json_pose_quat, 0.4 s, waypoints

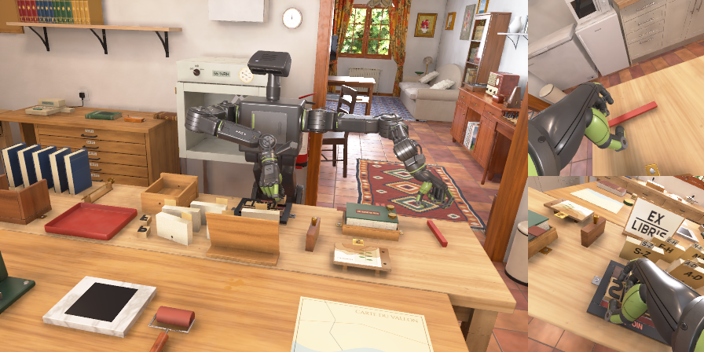R 479 133 47, 1 34 -94, 100 0 1, 24, tips 16 20 106, 17 73 107, 6 45 62, -11 42 56, -22 42 51. L 497 656 85, 29 4 -96, 15 -99 1, 31, tips 16 -15 108, 16 -79 108, 6 -43 74, -10 -40 66, -21 -39 60. Base. Camera 1781 324 643, -92 -18 -36, -21 98 3
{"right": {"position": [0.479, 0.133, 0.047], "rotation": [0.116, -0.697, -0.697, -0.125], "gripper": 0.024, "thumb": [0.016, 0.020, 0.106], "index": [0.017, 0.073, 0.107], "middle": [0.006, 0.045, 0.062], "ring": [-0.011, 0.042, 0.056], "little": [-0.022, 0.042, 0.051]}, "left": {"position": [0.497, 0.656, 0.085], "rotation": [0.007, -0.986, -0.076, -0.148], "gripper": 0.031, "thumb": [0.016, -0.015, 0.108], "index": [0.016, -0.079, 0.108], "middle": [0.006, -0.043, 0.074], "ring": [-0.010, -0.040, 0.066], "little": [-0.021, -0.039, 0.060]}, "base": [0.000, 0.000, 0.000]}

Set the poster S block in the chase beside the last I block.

{"right": {"position": [0.480, 0.138, 0.046], "rotation": [0.117, -0.698, -0.696, -0.124], "gripper": 0.009, "thumb": [0.017, 0.027, 0.105], "index": [0.017, 0.067, 0.106], "middle": [0.006, 0.045, 0.063], "ring": [-0.011, 0.043, 0.056], "little": [-0.021, 0.041, 0.051]}, "left": {"position": [0.497, 0.655, 0.086]}}
